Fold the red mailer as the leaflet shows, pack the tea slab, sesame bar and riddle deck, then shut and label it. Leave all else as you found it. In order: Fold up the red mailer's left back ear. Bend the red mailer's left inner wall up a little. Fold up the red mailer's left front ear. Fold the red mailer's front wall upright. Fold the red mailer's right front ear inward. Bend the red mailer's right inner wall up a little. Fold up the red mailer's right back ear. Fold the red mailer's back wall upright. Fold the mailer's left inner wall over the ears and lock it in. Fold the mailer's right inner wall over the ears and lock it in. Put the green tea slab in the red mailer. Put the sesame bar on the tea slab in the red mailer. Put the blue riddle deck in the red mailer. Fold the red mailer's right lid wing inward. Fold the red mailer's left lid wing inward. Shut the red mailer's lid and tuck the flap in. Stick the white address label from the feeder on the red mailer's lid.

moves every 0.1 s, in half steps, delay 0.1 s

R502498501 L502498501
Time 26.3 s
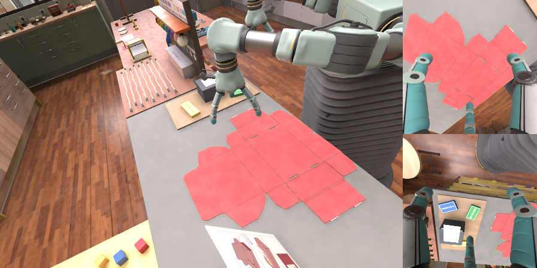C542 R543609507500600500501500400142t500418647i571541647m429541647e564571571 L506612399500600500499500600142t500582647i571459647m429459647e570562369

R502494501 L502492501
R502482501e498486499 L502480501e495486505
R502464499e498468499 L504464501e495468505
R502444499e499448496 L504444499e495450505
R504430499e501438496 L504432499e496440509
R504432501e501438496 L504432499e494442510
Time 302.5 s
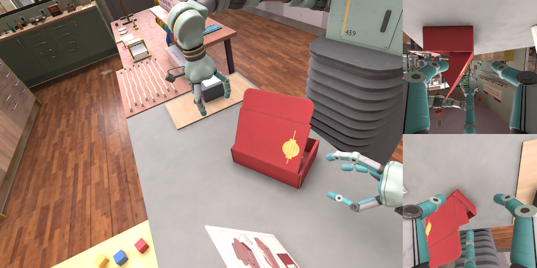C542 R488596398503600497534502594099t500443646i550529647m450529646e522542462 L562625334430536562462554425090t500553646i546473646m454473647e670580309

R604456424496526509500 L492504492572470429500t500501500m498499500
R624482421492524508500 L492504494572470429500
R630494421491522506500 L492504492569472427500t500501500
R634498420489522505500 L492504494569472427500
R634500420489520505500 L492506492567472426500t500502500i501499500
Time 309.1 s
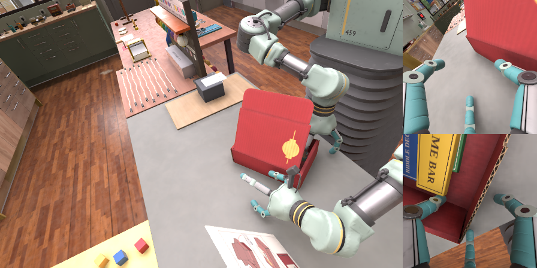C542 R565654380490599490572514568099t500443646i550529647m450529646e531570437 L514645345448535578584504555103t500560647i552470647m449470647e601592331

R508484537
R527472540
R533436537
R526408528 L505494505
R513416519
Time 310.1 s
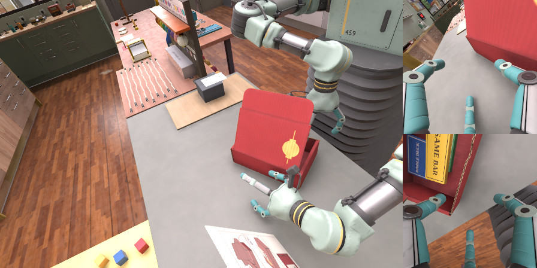C542 R568640388490599490572514568100t500442646i550529647m450529646e528559442 L514645345448535578584504555103t500560647i552470647m449470647e601592331

hold
hold
R502498501
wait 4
R504452522 L508494508
R504406538500498500500 L515492510498498501500
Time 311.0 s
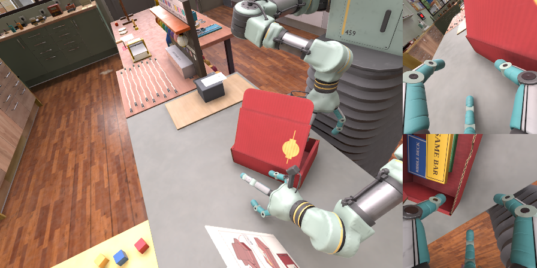C542 R568640388490599490572514568100t500442646i550529647m450529646e528559442 L514645345448535578584504555103t500560647i552470647m449470647e601592331

R500364548502496499500 L520490511
R496350547501492498500 L522488511
R493346541503492497500 L515490510498498501500
R487346537503492497500
R484346533503492497500
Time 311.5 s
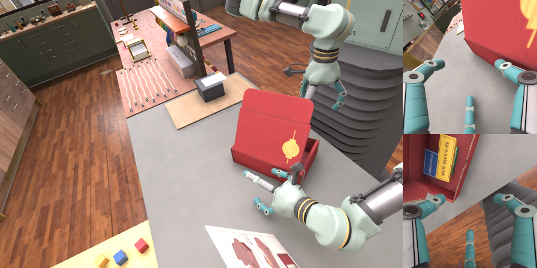C542 R568617395491599490570513570100t500442646i550529647m450529646e526543451 L517644346447536577583505556103t500560647i552470647m449470647e606589326

R478350525503492497500
R456370497501490498500
R432396463502490499500
R408434428502490499500
R396464406500490500500
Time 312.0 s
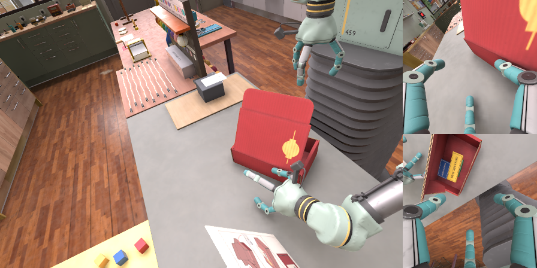C542 R562589397493599491566511574100t500442646i550529647m450529646e529526462 L517644347446536576583505556103t500559647i552470647m449470647e607588325

R389486397500492500500 Lt500501500
R391494395498492501500
R398510405499492502500
R413524422499492502500
R450542460
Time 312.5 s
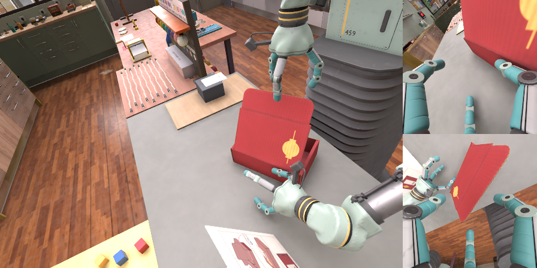C542 R540584377495600492562510578100t500442646i550529647m450529646e533527452 L517644347446536576583505556103t500560647i552470647m449470647e607588325

R487550497
R516548529
R530542542
R533538547
R538540548
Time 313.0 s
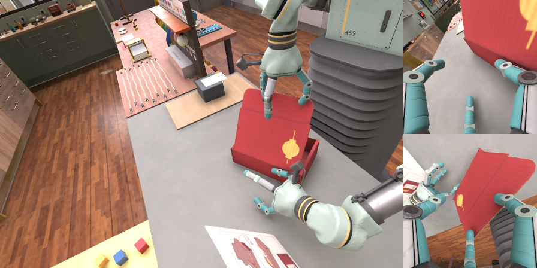C542 R536593374494599491560511580100t500442646i550529647m450529646e531533450 L517644347446536576583505556103t500560647i552470647m449470647e607588325

R538544550
R538546550
R533550547
R533552545
R530556542
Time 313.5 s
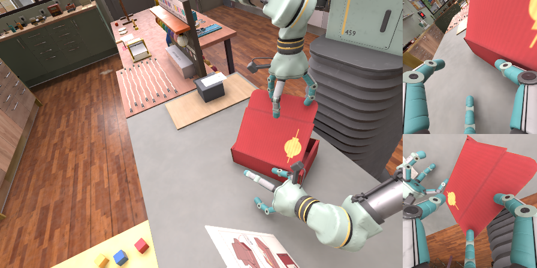C542 R543602383494599491560511580100t500442646i550529647m450529646e526537456 L517644347446536576583505556103t500560647i552470647m449470647e607588325

R529556540
R526558536498500501500
R523558533496500501500
R520556528495500504500
R518556526493500504500i500502499
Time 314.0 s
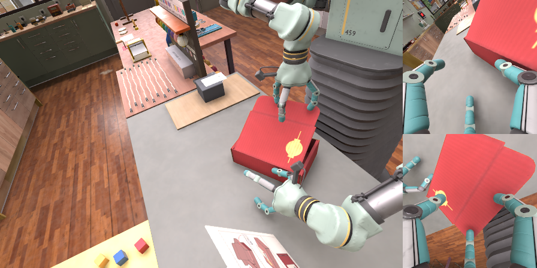C542 R548613390494599491559511580100t500442646i550528647m450529646e523543459 L517644347446536576583505556103t500560647i552470647m449470647e607588325

R517556524493500506500
R516554522493500504500
R512538515495500504500
hold
R504504505
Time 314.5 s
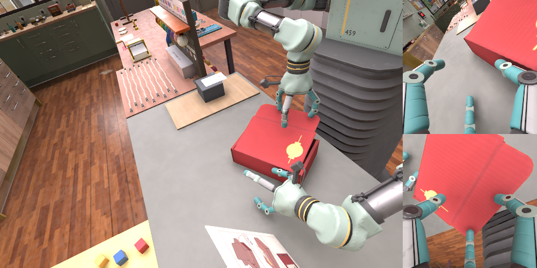C542 R551625394490599486559517579100t500442646i550529646m450529646e520550460 L517644347446536576583505556103t500560647i552470647m449470647e607588325

hold
Ri501501500
Ri501501501
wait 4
R503518503505500496500
R504538505512500491500
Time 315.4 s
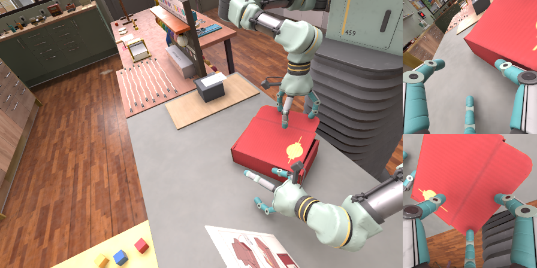C542 R552626395490598486559518579100t500442646i550529647m450529646e520550460 L517644347446536576583505556103t500560647i552470647m449470647e607588325

R505556505517500487500
R505558505513500488500
R506550507501500498500
R504538507488500509500i499500500 L503496503
R505526509478500518500
